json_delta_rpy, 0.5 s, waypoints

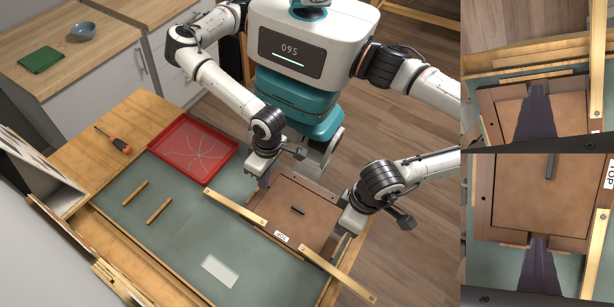R 406 101 55, 0 2 -100, 100 0 0, 0. L 405 339 55, 0 -2 -100, 100 0 0, 0. Base. Camera 800 295 798, -46 -37 -81, -59 80 -2

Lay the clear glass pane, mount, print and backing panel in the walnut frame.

{"right": {"position": {"x": 0.2, "y": 0.2, "z": -26.3}, "rotation": {"roll": 0.1, "pitch": 0.0, "yaw": 0.0}}, "left": {"position": {"x": 0.6, "y": -0.5, "z": -26.4}, "rotation": {"roll": -0.3, "pitch": 0.1, "yaw": 0.4}}}
